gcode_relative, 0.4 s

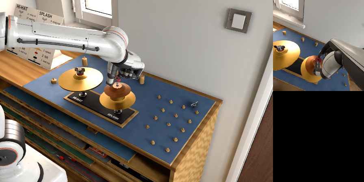R 504 -103 190, 3 29 -96, 100 -1 3, 10, tips 25 43 154, 25 86 157, 9 63 96, -14 59 85, -30 57 77. Base. Camera -180 -644 752, 68 45 -58, 56 -83 2

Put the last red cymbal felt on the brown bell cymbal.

G91 G1 X0.9 Y1.1 Z-1.3 A0.0 B0.0 C0.0 S0.0
